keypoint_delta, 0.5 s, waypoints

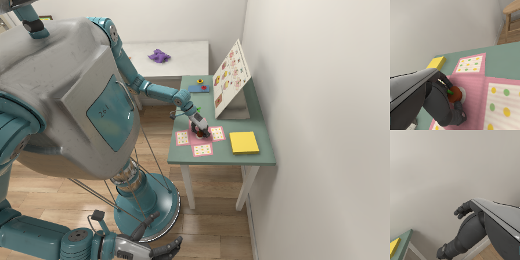R -115 569 129, 64 42 65, 71 0 -70, 85, tips 15 -3 124, 21 97 125, 4 97 125. L -12 719 597, 0 100 -1, -84 0 54, 16, tips 17 -25 106, 17 -67 107, 6 -45 63. Base. Camera 715, -4 75 66, 100 6 0

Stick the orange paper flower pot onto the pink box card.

R500500500497500503504500497t500500500i500500500m500499500 L499499500496500502504500498t500502500i500499500m500500500 B500500500
